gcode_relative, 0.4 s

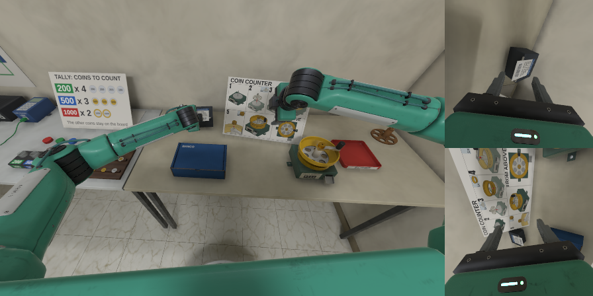R 623 -232 1084, 64 -3 -77, -77 5 -64, 78. L 787 82 936, 77 -4 -64, 64 10 76, 60. Base. Head -4 48. Camera 135 -6 1443, 66 -5 -75, -7 -100 0

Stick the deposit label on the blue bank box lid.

T1 G91 G1 X0.2 Y-0.5 Z-0.3
T2 G91 G1 X19.5 Y-16.7 Z-7.6 A5.7 B0.4 C-2.3 S60.3
